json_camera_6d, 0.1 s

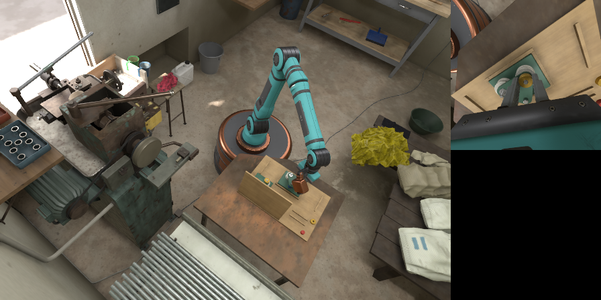R 403 160 1421, -12 56 82, 55 72 -41, 26. Base. Camera 2077, 13 -56 -82
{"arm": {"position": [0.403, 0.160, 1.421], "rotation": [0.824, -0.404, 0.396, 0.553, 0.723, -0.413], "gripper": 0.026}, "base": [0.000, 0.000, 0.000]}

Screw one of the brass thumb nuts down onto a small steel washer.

{"arm": {"position": [0.403, 0.161, 1.421], "rotation": [0.992, 0.051, 0.119, 0.024, 0.830, -0.557], "gripper": 0.000}, "base": [0.000, 0.000, 0.000]}
